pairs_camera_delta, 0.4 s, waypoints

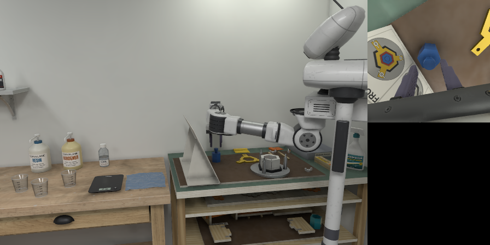R 188 132 1681, 3 98 19, 99 0 -11, 44. Base. Camera 1416, -3 -98 -21

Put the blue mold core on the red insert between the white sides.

position x=+2 y=+21 z=+2 rotation rx=+0.5 ry=-0.1 rz=+0.3 grip=-9 | base forward=+0 left=+0 turn_left=+0.0
